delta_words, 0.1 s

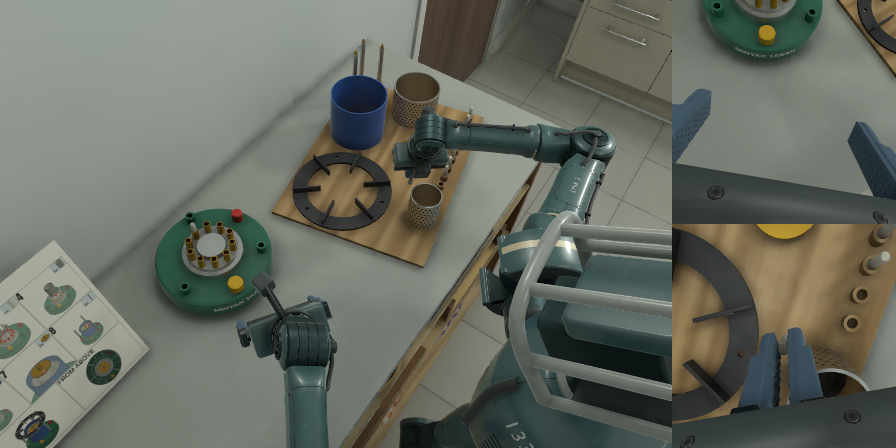R 192 1019 888, -3 94 34, 100 0 9, 8. L -80 867 445, -24 76 61, 93 0 37, 110. Base. Camera 1127, 1 81 59, 100 -2 0

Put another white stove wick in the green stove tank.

R left 55 up 10 near 21 ccw 8 close 8 L right 0
